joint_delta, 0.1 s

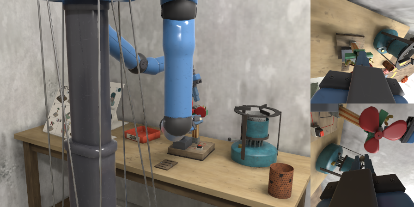R joints -36 -11 89 -95 -46 -22, 513 -96 199, 98 -16 -9, 17 55 82, 16. L joints -14 46 51 20 -91 18, 673 -7 257, 2 -36 -93, 5 -93 36, 0. Torso joints 845. Base. Camera -949 -783 666, 82 52 -24, 54 -84 0

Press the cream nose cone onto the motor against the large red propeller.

R473509482404552486484 L500500498500503500500 B500500500
